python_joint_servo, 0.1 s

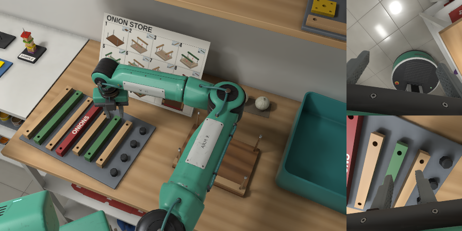R joints 95 52 -97 102 -87 87 69, 587 -288 106, -1 0 -100, -34 -94 0, 36. L joints 101 42 -90 88 98 -97 47, 646 251 211, 0 0 -100, 0 -100 0, 110. Torso joints 614. Base. Camera -114 -180 1060, 52 -25 -81, -40 -91 2
right.servo_j([1.663, 0.916, -1.686, 1.782, -1.519, 1.522, 1.206])
right.gripper.move(0.036)
left.servo_j([1.758, 0.737, -1.572, 1.540, 1.704, -1.699, 0.812])
left.gripper.move(0.110)
torso.move(0.614)
base.move(0.000, 0.000, 0.000)

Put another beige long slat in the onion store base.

right.servo_j([1.667, 0.782, -1.721, 1.625, -1.506, 1.482, 1.364])
left.servo_j([1.764, 0.735, -1.570, 1.537, 1.709, -1.705, 0.811])
torso.move(0.610)
